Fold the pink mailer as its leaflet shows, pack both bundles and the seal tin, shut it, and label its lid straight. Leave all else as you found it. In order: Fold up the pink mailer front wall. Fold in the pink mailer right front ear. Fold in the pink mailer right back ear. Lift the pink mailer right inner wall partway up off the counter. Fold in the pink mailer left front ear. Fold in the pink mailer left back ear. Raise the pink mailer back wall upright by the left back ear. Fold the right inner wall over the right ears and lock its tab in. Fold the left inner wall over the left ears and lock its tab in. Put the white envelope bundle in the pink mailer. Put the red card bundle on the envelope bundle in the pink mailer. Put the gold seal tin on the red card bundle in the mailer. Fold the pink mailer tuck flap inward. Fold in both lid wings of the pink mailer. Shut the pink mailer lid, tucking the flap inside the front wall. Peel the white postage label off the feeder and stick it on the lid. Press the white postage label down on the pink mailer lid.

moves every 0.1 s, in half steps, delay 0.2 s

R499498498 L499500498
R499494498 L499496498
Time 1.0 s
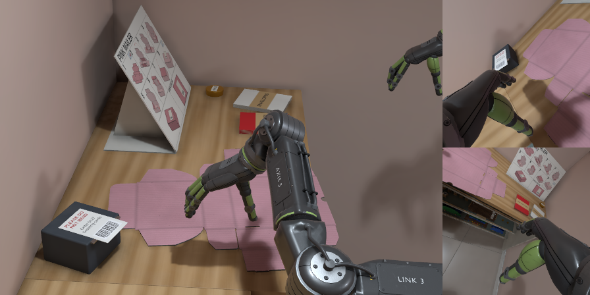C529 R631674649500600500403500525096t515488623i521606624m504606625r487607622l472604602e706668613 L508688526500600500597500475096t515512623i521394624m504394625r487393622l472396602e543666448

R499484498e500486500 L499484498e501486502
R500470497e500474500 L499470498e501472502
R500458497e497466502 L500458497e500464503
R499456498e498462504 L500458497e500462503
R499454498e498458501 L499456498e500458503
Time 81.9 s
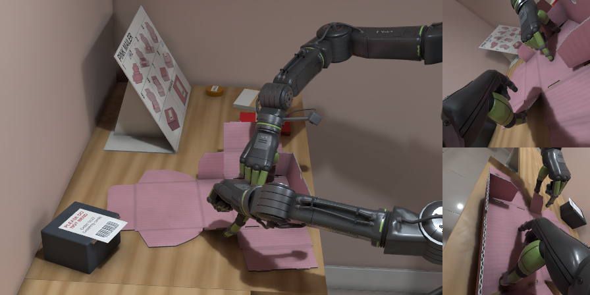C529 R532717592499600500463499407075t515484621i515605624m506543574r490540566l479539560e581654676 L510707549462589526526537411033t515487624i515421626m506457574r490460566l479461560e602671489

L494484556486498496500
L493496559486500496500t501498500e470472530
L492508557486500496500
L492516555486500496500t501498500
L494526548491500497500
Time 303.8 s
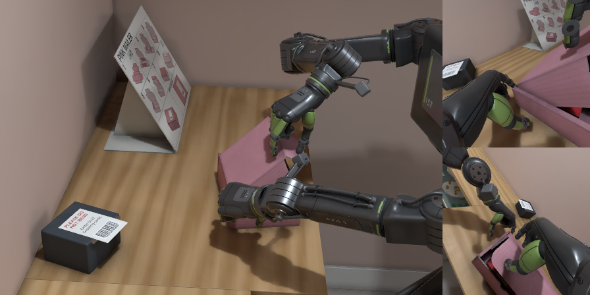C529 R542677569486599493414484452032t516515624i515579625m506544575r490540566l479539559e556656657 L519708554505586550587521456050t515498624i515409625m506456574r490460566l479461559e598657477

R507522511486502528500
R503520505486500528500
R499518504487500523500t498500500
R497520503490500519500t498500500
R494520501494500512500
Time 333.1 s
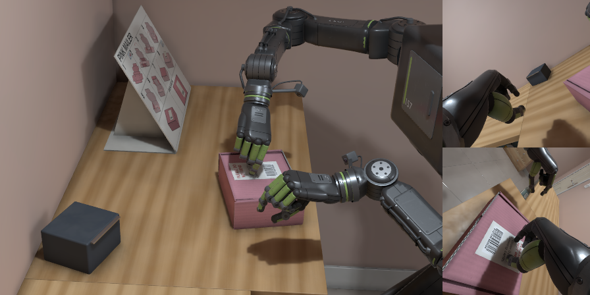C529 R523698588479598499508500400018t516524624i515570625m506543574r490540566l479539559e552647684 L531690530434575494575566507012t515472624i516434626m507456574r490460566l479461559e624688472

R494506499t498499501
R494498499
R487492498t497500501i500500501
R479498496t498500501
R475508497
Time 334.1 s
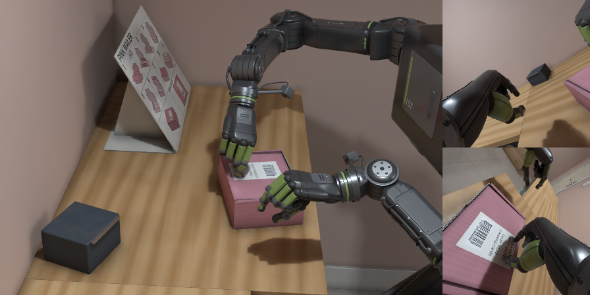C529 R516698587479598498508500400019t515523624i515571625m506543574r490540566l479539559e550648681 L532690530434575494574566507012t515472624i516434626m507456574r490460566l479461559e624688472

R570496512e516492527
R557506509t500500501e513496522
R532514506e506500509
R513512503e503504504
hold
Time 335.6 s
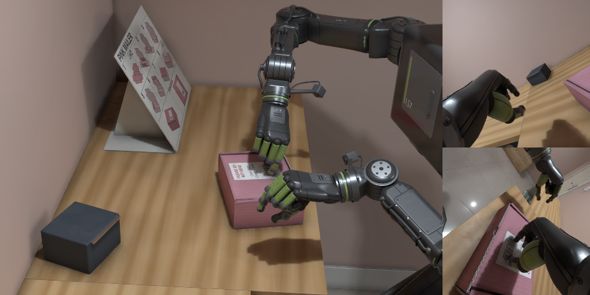C529 R535699590479598498508500400018t514523624i515570625m506543574r490540566l479539559e555647689 L531690530434575494574566507012t515472624i516434626m507456574r490460566l479461559e624688472

R519510504
Ri500500501
hold
hold
Rt503499501
Rt504499500i501501500
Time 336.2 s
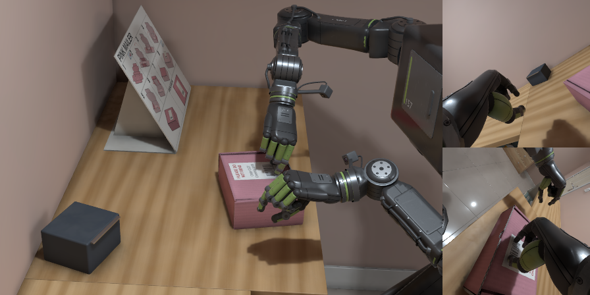C529 R539699591479598498508499400018t514524624i515570625m506543574r490540566l479539559e556648690 L531690530434575494574566507012t515472624i516434626m507456574r490460566l479461559e624688472

R503502504t504493500i501507500 Lt500506500i499494499
R500472508t505482500i501518500 Lt500518500i499482499
R494440520t503480500i500519500 Lt500518500
R482438542t499490500i500509500 Li500488500
R473456567t497500500i499500500
R467466578i499497500
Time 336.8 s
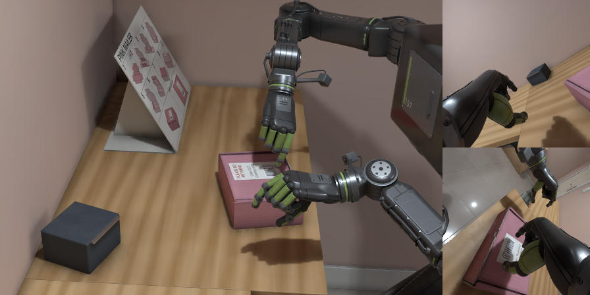C529 R538691594479598498508500400044t518507624i516587626m506543574r490540566l479539559e557645692 L531690530434575494574566507036t515488624i515418625m507456574r490460566l479461559e624688472

R465466579e544486546
R466468576i500499500e541488539
R466468576e537492533
R468470576e536494527 Le500502500
R470470571
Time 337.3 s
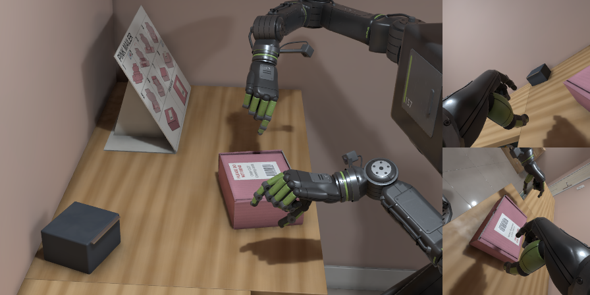C529 R528682615479598498508499400040t515509624i515585626m506543574r490540566l479539559e569641704 L531690530434575494574566507040t515491624i515416625m507456574r490460566l479461559e624687472

R482480542
R495492513
hold
hold
hold
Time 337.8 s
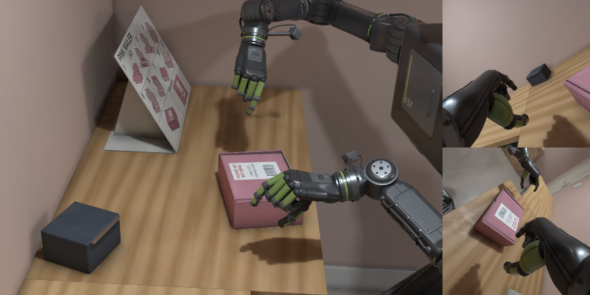C529 R523677627479598498508499400040t515509624i515585626m506543574r490540566l479539559e575640709 L531690530434575494574566507040t515491624i515416625m507456574r490460566l479461559e624687472

hold
hold
L504498499
hold
hold
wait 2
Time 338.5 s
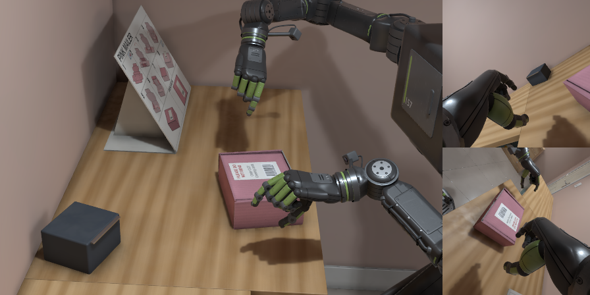C529 R523677627479598498508500400040t515509624i515585626m506543574r490540566l479539559e575640709 L532690530434575494574566507040t515491624i515416625m507456574r490460566l479461559e624687472

hold
hold
hold
hold
hold
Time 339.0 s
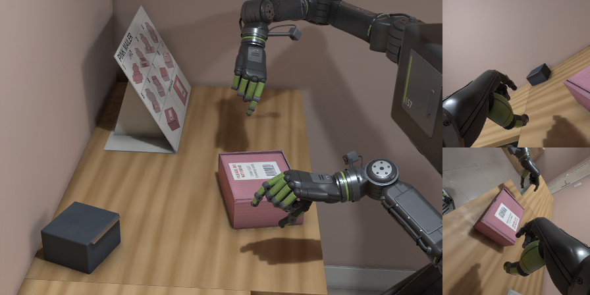C529 R523677627479598498508500400040t515509624i515585626m506543574r490540566l479539559e575640709 L532690530434575494574566507040t515491624i515416625m507456574r490460566l479461559e624687472

hold
hold
hold
hold
hold
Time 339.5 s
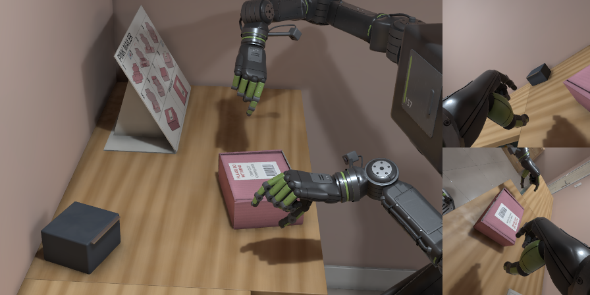C529 R523677627479598498508500400040t515509624i515585626m506543574r490540566l479539559e575640709 L532690530434575494574566507040t515491624i515416625m507456574r490460566l479461559e624687472

done
